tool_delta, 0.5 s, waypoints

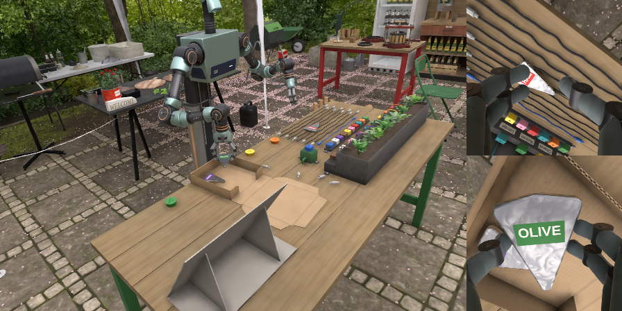R -99 745 1343, 0 100 0, 100 0 3, 59, tips 0 -42 145, 12 37 146, -12 30 147. L 332 680 1880, 16 94 -30, 26 25 93, 30, tips 0 24 146, 12 -23 147, -12 -23 147. Base. Camera 832, -4 48 88, 100 8 0

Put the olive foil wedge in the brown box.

R503500559499500501485t500510499i500493499m500493499 L500500500500500500499t500500500i500500500m500500500 B500500500
